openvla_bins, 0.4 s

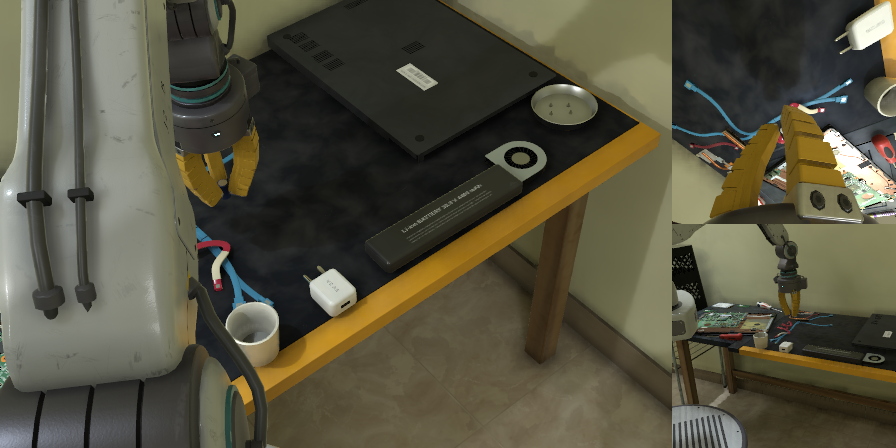R -123 -39 927, 6 64 76, 37 70 -61, 10. Camera 723, -7 -69 -73

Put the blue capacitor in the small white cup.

146 184 78 121 129 128 7
